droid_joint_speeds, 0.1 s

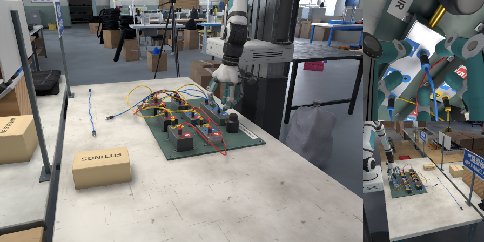R joints -60 26 127 -18 27 99, 298 343 84, 13 -6 -99, 91 -39 14, 57, tips 0 -36 146, 34 -11 146, 21 30 147, -22 30 146, -34 -11 146. Torso joints 728. Base. Camera 778 1241 437, -31 -87 -39, -94 34 0

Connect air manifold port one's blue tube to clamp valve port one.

[0.00, -0.16, 0.02, 0.08, 0.14, -0.09, 0.64, 0.000, 0.000, 0.000, 0.000, 0.000, 0.000, 0.000, 0.000, 0.000, 0.000, 0.000, 0.000, 0.000, 0.000, 0.000, 0.000, 0.000, 0.000, 0.00]
